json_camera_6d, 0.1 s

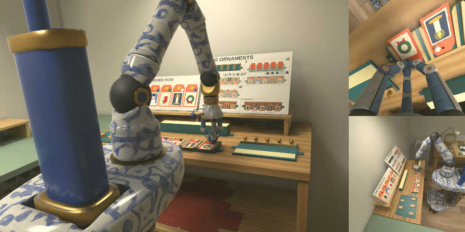R 158 93 1048, 8 97 25, -5 -24 97, 0, tips 0 -7 148, 7 5 147, -8 5 147. Base. Camera 1248, -9 -97 -24
{"arm": {"position": [0.158, 0.093, 1.048], "rotation": [-0.995, 0.093, -0.023, -0.045, -0.244, 0.969], "gripper": 0.000, "thumb": [0.000, -0.007, 0.148], "index": [0.007, 0.005, 0.147], "middle": [-0.008, 0.005, 0.147]}, "base": [0.000, 0.000, 0.000]}

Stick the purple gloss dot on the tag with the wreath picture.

{"arm": {"position": [0.159, 0.098, 1.049], "rotation": [-0.995, 0.092, -0.023, -0.045, -0.243, 0.969], "gripper": 0.000, "thumb": [0.000, -0.002, 0.145], "index": [0.003, 0.001, 0.144], "middle": [-0.002, 0.001, 0.144]}, "base": [0.000, 0.000, 0.000]}
